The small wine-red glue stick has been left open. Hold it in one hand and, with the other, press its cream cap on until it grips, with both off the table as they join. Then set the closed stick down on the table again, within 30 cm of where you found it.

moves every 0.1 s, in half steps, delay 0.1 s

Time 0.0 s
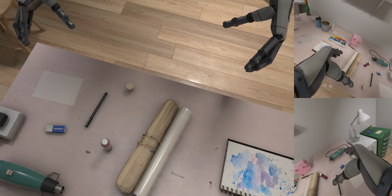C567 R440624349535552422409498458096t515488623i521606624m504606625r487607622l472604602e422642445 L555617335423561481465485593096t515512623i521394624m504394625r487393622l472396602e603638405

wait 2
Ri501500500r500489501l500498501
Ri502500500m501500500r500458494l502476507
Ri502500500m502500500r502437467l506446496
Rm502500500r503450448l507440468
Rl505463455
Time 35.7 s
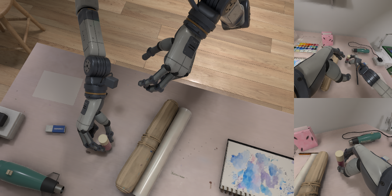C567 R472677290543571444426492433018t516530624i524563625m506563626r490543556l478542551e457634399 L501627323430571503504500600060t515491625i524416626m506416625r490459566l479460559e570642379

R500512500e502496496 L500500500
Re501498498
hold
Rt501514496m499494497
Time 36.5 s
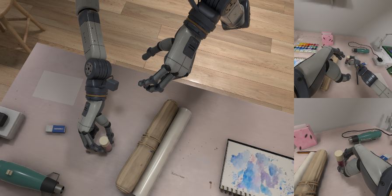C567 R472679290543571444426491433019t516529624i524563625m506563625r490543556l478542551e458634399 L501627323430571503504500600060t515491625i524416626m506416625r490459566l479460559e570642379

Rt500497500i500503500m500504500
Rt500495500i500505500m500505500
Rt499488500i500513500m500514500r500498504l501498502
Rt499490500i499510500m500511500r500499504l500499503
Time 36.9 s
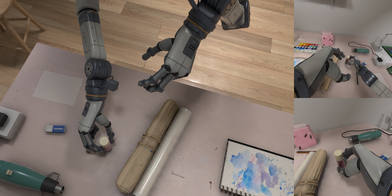C567 R471680290543571444426492433028t516525624i524568625m507568625r490543556l478542551e458634399 L501627323430571503504500600060t515491624i524416626m506416625r490459566l479460559e570642379

Rt499494500m500507500r500498507l501498505
Rm500501500
Rr500500503l500500502
R499498502t500495500i500505500m500505500r500500502l500500502
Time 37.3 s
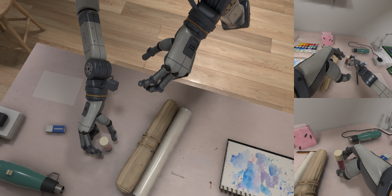C567 R471679290543571444426492433045t515517625i523577625m507577625r490540563l479539556e458634399 L501627323430571503504500600060t515491624i524416626m506416625r490459566l479460559e570642379

R494494508t500490500i500510500m500510500r500500502
R486486518l500500502
R473466532r500500502
R465450546r500500501l500500501
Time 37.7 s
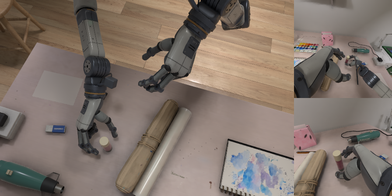C567 R469677293543571444426491433063t515508625i523586625m507586625r490540565l478540558e451637403 L501627323430571503504500600060t515491624i524416626m506416625r490459566l479460559e570642379

R463442550
R465438546500500500500e435500539
R467440540l501499501e443492532
R475450533e457490525
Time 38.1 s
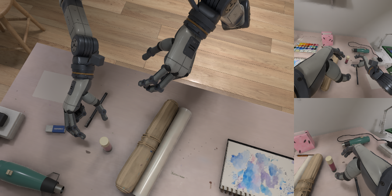C567 R461664303542571443426491434065t515507625i523587625m507587625r490540566l478540559e437638412 L501627323430571503504500600060t515491624i524416626m506416625r490459566l479460559e570642379

R483466523
R490478513
R495490507
R497496501
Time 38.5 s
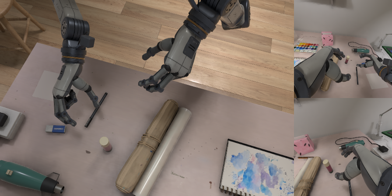C567 R458657308542571444426491433065t515507625i523587625m507587625r490540566l479539560e433637415 L501627323430571503504500600060t515491625i524416626m506416625r490459566l479460559e570642379

hold
hold
hold
hold
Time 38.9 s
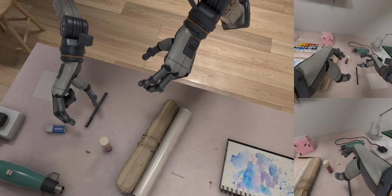C567 R458657308542571444426491433065t515507625i523587625m507587625r490540566l479539560e432637415 L501627323430571503504500600060t515491624i524416626m506416625r490459566l479460559e570642379

hold
hold
hold
hold
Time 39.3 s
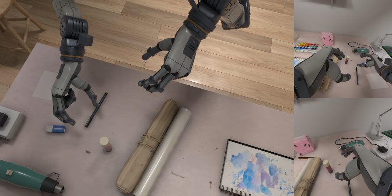C567 R458657308542571444426491433065t515507625i523587625m507587625r490540566l479539560e432637415 L501627323430571503504500600060t515491624i524416626m506416625r490459566l479460559e570642379

done
